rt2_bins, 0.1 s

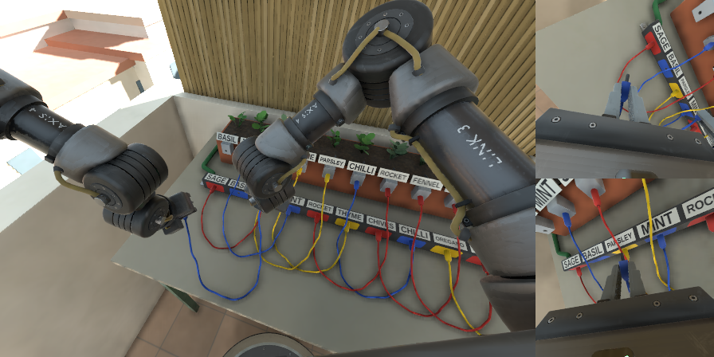R 514 -41 137, 55 0 -84, -46 -83 -30, 13. L 464 183 157, 52 -4 -85, 31 -92 23, 13. Base. Camera 128 -8 650, 66 -6 -75, -10 -100 0

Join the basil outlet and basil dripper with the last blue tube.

0 129 137 127 129 127 132 255 134 126 128 126 128 113 255 128 128 128
